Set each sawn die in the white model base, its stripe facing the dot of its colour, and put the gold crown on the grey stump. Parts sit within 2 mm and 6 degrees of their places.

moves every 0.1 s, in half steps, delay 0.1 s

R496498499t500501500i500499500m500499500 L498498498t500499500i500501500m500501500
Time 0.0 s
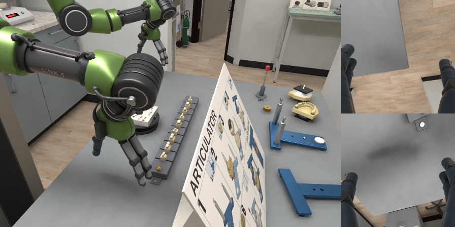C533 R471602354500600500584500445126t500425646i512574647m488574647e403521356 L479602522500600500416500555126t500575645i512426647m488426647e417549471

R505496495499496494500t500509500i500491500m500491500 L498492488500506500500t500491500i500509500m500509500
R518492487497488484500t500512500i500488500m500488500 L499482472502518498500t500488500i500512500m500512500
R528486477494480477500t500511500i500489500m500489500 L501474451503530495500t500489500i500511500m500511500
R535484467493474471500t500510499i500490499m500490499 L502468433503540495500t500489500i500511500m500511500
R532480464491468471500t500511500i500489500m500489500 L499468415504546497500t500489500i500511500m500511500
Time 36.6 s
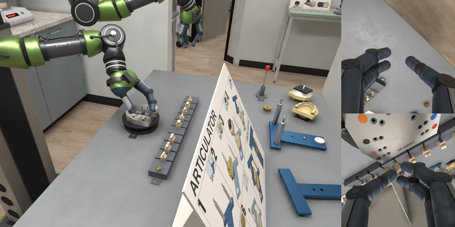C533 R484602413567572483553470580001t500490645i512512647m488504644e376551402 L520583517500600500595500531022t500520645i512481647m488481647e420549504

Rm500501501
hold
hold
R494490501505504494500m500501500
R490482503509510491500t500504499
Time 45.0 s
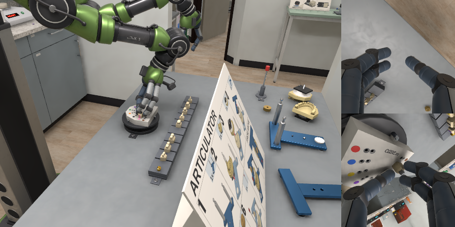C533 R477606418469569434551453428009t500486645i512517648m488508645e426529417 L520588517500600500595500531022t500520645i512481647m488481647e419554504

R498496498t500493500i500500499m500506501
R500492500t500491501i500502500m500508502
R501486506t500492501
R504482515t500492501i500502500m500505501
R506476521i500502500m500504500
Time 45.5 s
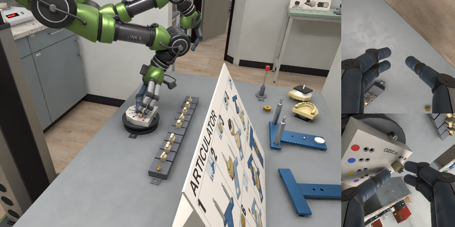C533 R478604418469569434551454428022t500478645i512518647m488516646e426528417 L520588517500600500595500531022t500520645i512481647m488481647e419554504

R508474521t500501500
Rt500504500
hold
R498494502
hold
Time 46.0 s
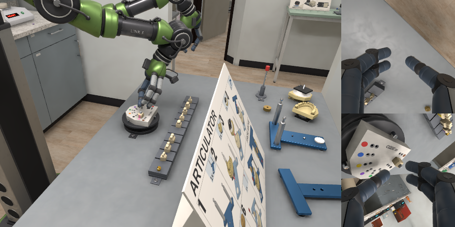C533 R479601422469569434551453428024t500479646i512520647m488520646e428526419 L520588517500600500595500531022t500520645i512481647m488481647e419554504

hold
hold
R496490498e506486501 L496490500e502492500
R496476498e506472501 L496476500e502478500
R496460498e506456501 L496460498e502462500
R494454497e506450501 L498454498e502454500
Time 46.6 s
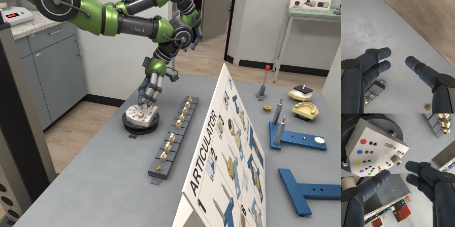C533 R479598422469569434551453428023t500479646i512520647m488520646e428523419 L520585517500600500595500531022t500520645i512481647m488481647e419551504

R494462497e506456501 L498460498e502460500
hold
hold
hold
hold
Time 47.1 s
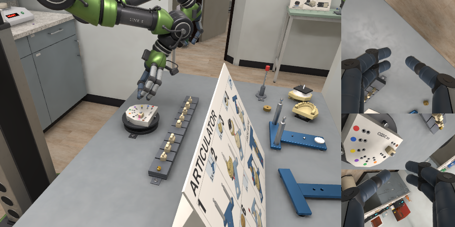C533 R479594422469569434551453428023t500479646i512520647m488520646e428518419 L520580517500600500595500531022t500520645i512481647m488481647e419546504

R493496489503494492500
R490496481506490483500
R486496478509490469500
R486494480512492461500 L494496497
R484494476511486459500
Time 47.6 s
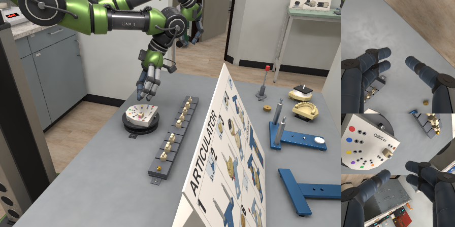C533 R479594420480574436549451428023t500479646i512520647m488520646e420527416 L520580517500600500595500531022t500520645i512481647m488481647e419546504

R485494468506478462500 L496498496
R484496458501468468500 L496504479498502500500
R483494450495462475500 L496508459494504499500
R484494446490456481500 L495514435492506501500
R482494444487454487500 L493516417490508501500
